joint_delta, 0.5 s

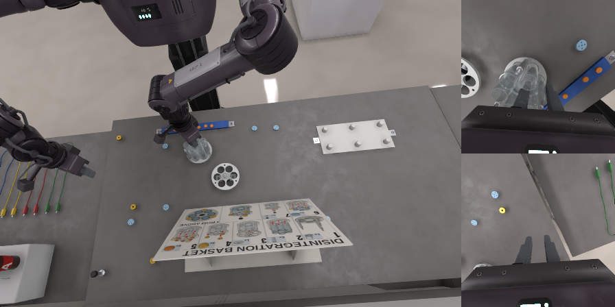R joints 108 68 -123 110 -73 1 -23, 421 -339 156, 0 0 -100, -44 -90 0, 23. L joints 90 1 -122 104 -59 -8 -45, 318 -27 53, 0 0 -100, -83 -55 0, 29. Torso joints 816. Base. Camera 716 123 790, -40 -2 -92, 14 99 -9

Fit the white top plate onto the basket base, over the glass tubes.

R498500499499502499500500 L513504508512494509507502 T501 B500500500
